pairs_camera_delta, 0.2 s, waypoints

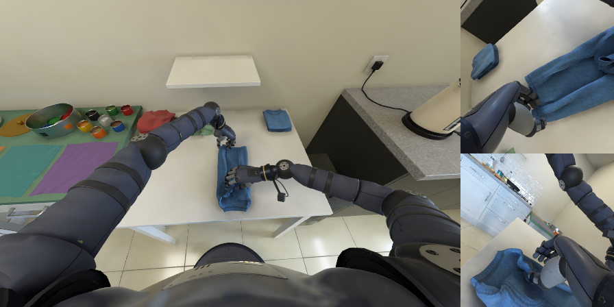R 11 139 644, -51 52 68, -86 -31 -41, 29, tips 15 25 125, 21 69 125, 4 69 125, -12 69 122, -27 71 110. L -33 -35 788, -30 62 73, -94 -4 -34, 29, tips 15 -25 124, 21 -69 125, 4 -69 125, -12 -69 122, -28 -71 109. Base. Camera 652, 0 -60 -80

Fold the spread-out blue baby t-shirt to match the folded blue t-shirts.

R: position x=+3 y=-9 z=-14 rotation rx=+0.0 ry=+1.2 rz=-0.9 grip=+1 thumb thumb_x=+0 thumb_y=+0 thumb_z=+0 index index_x=+0 index_y=+0 index_z=+0 middle middle_x=+0 middle_y=+0 middle_z=+0 ring ring_x=+0 ring_y=+0 ring_z=+0 little little_x=+0 little_y=+0 little_z=+0 | L: position x=-2 y=-9 z=-14 rotation rx=+0.5 ry=+0.5 rz=-1.0 grip=+1 thumb thumb_x=+0 thumb_y=+0 thumb_z=+0 index index_x=+0 index_y=+0 index_z=+0 middle middle_x=+0 middle_y=+0 middle_z=+0 ring ring_x=+0 ring_y=+0 ring_z=+0 little little_x=+0 little_y=+0 little_z=+0 | base forward=+0 left=+0 turn_left=+0.0
